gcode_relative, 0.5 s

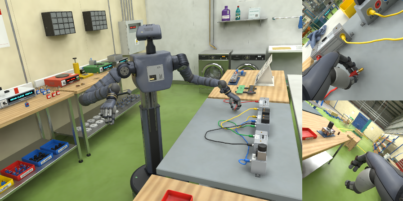R 490 -405 244, 32 -14 -94, 81 -47 35, 33, tips 15 23 125, 24 71 126, 6 71 125, -10 41 66, -21 39 60. L 212 617 27, 0 0 -100, -71 -70 0, 10, tips 15 -36 124, 24 -61 125, 6 -61 125, -10 -40 60, -20 -39 55. Base. Camera 1734 -536 778, -90 27 -33, 31 95 -8

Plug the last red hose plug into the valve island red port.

T1 G91 G1 X0.0 Y0.0 Z0.0 A0.0 B0.0 C0.0 S32.9
T2 G91 G1 X44.0 Y-4.4 Z85.1 A3.0 B-4.2 C14.5 S0.0
T2 M100 (ring) 0.1 -0.9 -1.6
T2 M100 (little) -0.7 0.4 -2.2
